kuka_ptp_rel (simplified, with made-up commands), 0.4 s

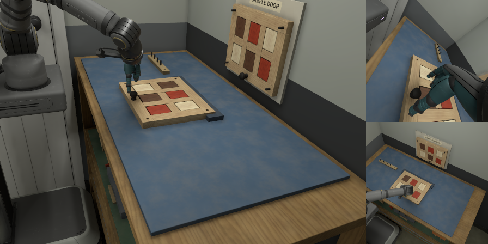R joints 85 36 46 92 12 71 -108, 379 -237 88, 0 1 -100, 49 87 1, 54, tips 13 -5 105, 14 84 105, 5 38 75. Torso joints 525. Base. Camera 154 -1141 482, 36 79 -49, 92 -38 6

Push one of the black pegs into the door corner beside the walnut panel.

GRIP(60.4)
SET_middle({middle_x -0.4, middle_y -0.9, middle_z -1.4})
